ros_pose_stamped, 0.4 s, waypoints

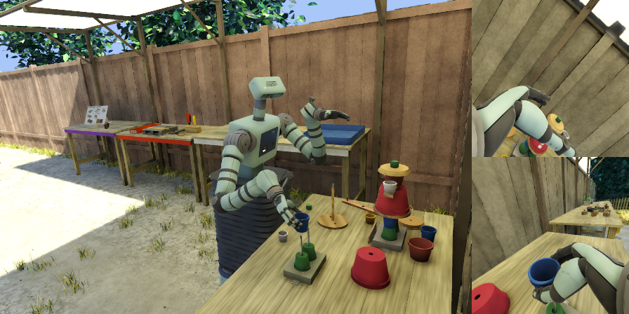R 531 -535 208, 77 15 -62, 19 -98 0, 43, tips 12 10 104, 17 66 105, 3 65 105. L 494 -30 470, 48 -87 -9, -87 -48 5, 81, tips 13 10 103, 18 -89 104, 3 -90 105. Base. Camera 922 -1418 728, -56 78 -28, 82 56 -8
right_pose: {position: {x: 0.5311, y: -0.5351, z: 0.2085}, orientation: {x: -0.897, y: -0.086, z: -0.431, w: 0.044}}
right_gripper: {position: 0.0428}
right_thumb: {thumb_x: 0.0121, thumb_y: 0.0101, thumb_z: 0.1042}
right_index: {index_x: 0.0174, index_y: 0.0658, index_z: 0.1053}
right_middle: {middle_x: 0.0033, middle_y: 0.0652, middle_z: 0.1050}
left_pose: {position: {x: 0.4941, y: -0.0298, z: 0.4704}, orientation: {x: 0.643, y: -0.359, z: 0.573, w: 0.360}}
left_gripper: {position: 0.0806}
left_thumb: {thumb_x: 0.0127, thumb_y: 0.0103, thumb_z: 0.1033}
left_index: {index_x: 0.0178, index_y: -0.0890, index_z: 0.1043}
left_middle: {middle_x: 0.0034, middle_y: -0.0895, middle_z: 0.1052}
base: {forward: 0.0000, left: 0.0000, turn_left: 0.000}

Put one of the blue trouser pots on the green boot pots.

right_pose: {position: {x: 0.5284, y: -0.5418, z: 0.1985}, orientation: {x: -0.898, y: -0.082, z: -0.431, w: 0.040}}
right_gripper: {position: 0.0279}
right_thumb: {thumb_x: 0.0128, thumb_y: 0.0250, thumb_z: 0.1022}
right_index: {index_x: 0.0171, index_y: 0.0563, index_z: 0.1041}
right_middle: {middle_x: 0.0035, middle_y: 0.0600, middle_z: 0.1039}
left_pose: {position: {x: 0.4942, y: -0.0294, z: 0.4705}, orientation: {x: 0.643, y: -0.359, z: 0.573, w: 0.360}}
